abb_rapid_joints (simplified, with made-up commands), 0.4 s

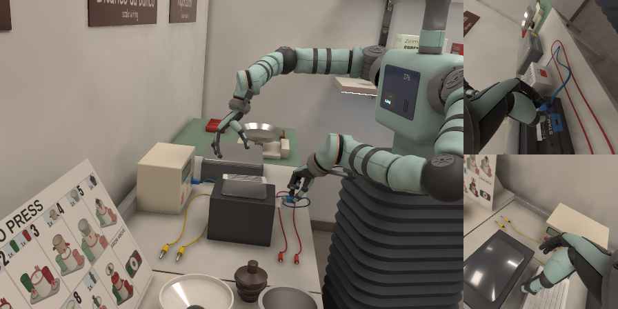R joints 84 38 -80 81 98 -68 105, 552 -12 208, -29 46 -84, 90 -18 -40, 70, tips 12 -2 104, 18 81 105, 3 81 105. L joints 43 55 -63 124 55 -56 13, 392 100 111, 32 7 -94, -23 97 0, 4, tips 10 -29 104, 15 -52 105, 6 -38 53. Torso joints 305. Base. Camera 759 1120 574, -17 -93 -31, -98 15 8
T_ROB_R: MoveAbsJ [84.5,37.6,-80.2,80.7,98.1,-67.7,105.2], v10, fine, tool0;
T_ROB_R: g_MoveTo 69.9;
T_ROB_R: Set_thumb [12.2,-1.7,104.5];
T_ROB_R: Set_index [17.7,80.7,105.4];
T_ROB_R: Set_middle [3.5,80.7,105.2];
T_ROB_L: MoveAbsJ [43.2,55.3,-63.5,123.7,55.2,-56.3,12.8], v10, fine, tool0;
T_ROB_L: g_MoveTo 3.6;
T_ROB_L: Set_thumb [10.3,-28.7,104.0];
T_ROB_L: Set_index [15.4,-51.7,104.9];
T_ROB_L: Set_middle [5.7,-38.1,52.6];
Set_torso [305.2];
Set_base [0.0,0.0,0.0];

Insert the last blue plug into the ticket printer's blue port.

T_ROB_R: MoveAbsJ [82.5,23.5,-79.1,61.7,96.4,-62.9,103.3], v200, fine, tool0;
T_ROB_R: g_MoveTo 69.6;
T_ROB_R: Set_thumb [12.4,-1.5,105.0];
T_ROB_R: Set_index [17.7,81.0,105.9];
T_ROB_R: Set_middle [3.5,80.9,105.2];
T_ROB_L: MoveAbsJ [50.9,56.2,-72.5,115.6,73.1,-45.3,-16.5], v100, fine, tool0;
T_ROB_L: g_MoveTo 0.0;
T_ROB_L: Set_thumb [16.8,-50.3,95.0];
T_ROB_L: Set_index [17.5,-29.3,94.4];
T_ROB_L: Set_middle [5.7,-38.1,53.1];
